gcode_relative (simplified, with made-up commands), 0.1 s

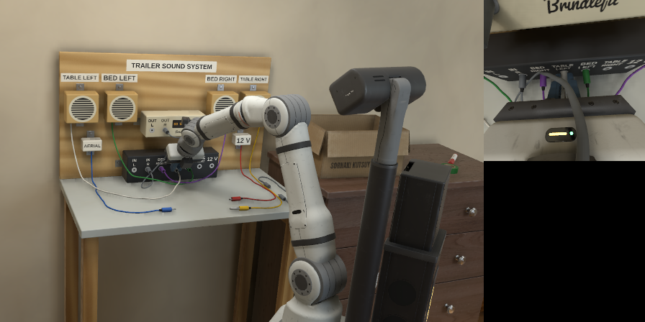R 646 -308 55, 53 -45 -72, -66 -75 -1, 12. Base. Camera -257 1293 686, 37 -88 -31, -91 -41 9

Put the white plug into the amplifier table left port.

G91 G1 X0.0 Y0.0 Z0.0 A0.0 B0.0 C0.0 S0.0
